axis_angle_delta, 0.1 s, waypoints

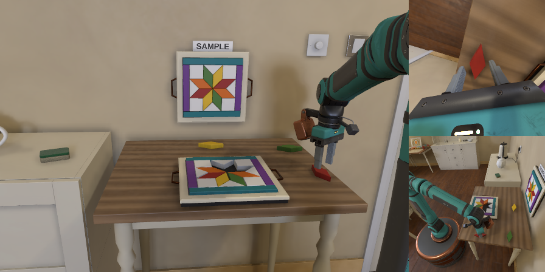R 533 -302 47, 0 0 -100, -23 97 0, 54. Base. Camera -121 414 424, 86 -39 -31, -41 -91 1

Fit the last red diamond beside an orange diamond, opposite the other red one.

position: 0.1 0.1 -0.6; rotation: 0.09 0.07 0.99 0.2; gripper: 5.3
base: 0.0 0.0 0.0
